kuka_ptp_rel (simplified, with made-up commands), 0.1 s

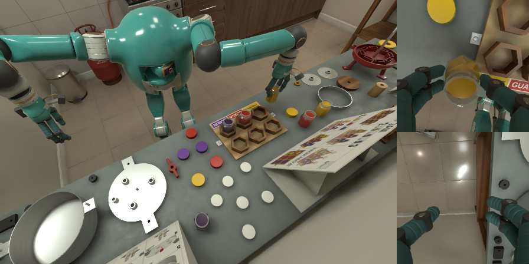R joints 139 99 -93 108 111 -98 22, 454 -357 984, -1 -1 -100, 96 28 -1, 64, tips 0 -41 146, 12 40 147, -12 40 147. L joints 132 15 102 111 -102 -91 19, 399 482 901, 0 -1 -100, 43 -90 1, 44, tips 0 30 145, 12 -31 146, -12 -31 146. Torso joints 359. Base. Camera 922 56 1464, -57 8 -82, 22 97 -6

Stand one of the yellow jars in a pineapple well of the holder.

R: PTP_REL {A1 0.04, A2 -0.01, A3 0.02, A4 0.04, A5 0.01, A6 -0.03, A7 0.07}
R: GRIP(64.1)
L: PTP_REL {A1 -0.03, A2 -2.98, A3 -0.11, A4 0.13, A5 0.90, A6 -1.11, A7 7.52}
L: GRIP(29.2)
